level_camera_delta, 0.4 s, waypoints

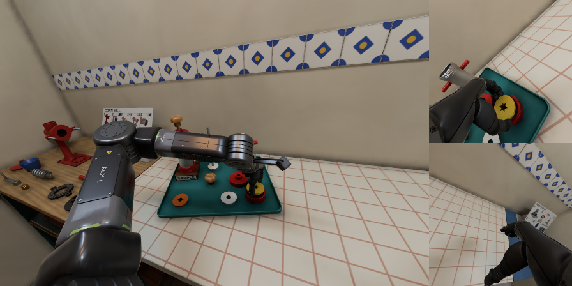R 480 162 62, 0 100 0, 72 1 69, 96, tips 15 -12 123, 21 106 124, 4 106 125, -13 107 122, -28 104 102. L 98 397 420, 0 100 0, -45 0 -89, 52, tips 15 -12 124, 24 -79 125, 7 -79 125, -10 -43 56, -22 -42 51. Head 47 21. Camera 1302, -5 46 89, 99 11 0

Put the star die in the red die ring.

R500500500500500500500 L500510500500499500485t501490499i499505500m500505499r500500500l500500500 E498500
